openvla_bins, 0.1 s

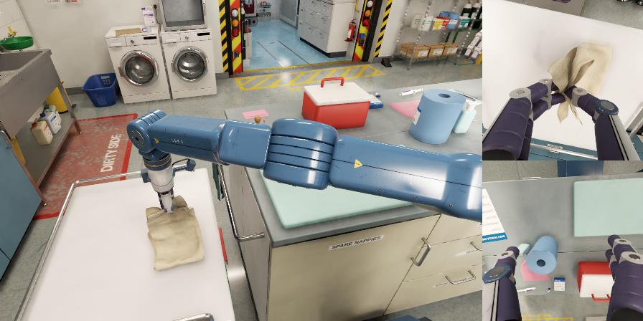R 748 -322 826, 3 81 59, -98 15 -15, 126, tips 0 -75 146, 12 74 147, -12 74 147. L -189 117 724, -2 76 65, 34 61 -71, 0, tips 0 11 146, 12 -3 142, -12 -3 142. Camera 676, -3 -80 -59

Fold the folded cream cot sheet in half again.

128 128 128 128 128 128 255 128 128 128 128 128 128 128 128 128 126 117 130 134 126 130 0 128 128 128 128 128 128 128 128 128
